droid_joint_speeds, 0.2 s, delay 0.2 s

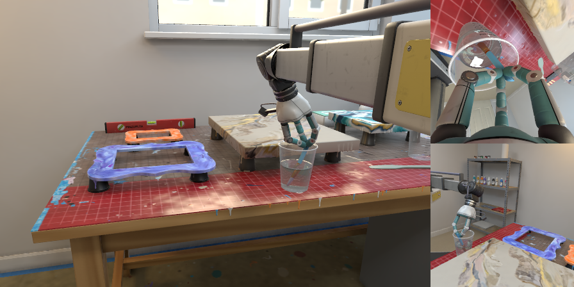R joints 51 165 165 -27 -84 76, 463 -688 135, -28 -37 -89, -51 -73 46, 4, tips 0 -8 143, 11 5 144, -10 2 144. Torso joints 670. Camera 248 147 369, 50 -82 -28, -85 -52 0

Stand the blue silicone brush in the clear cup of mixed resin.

[0.00, 0.000, 0.000, 0.00, 0.00, 0.00, 0.83, 0.000, -0.022, 0.005, 0.031, 0.018, 0.010, -0.032, 0.020, 0.009, 0.000]
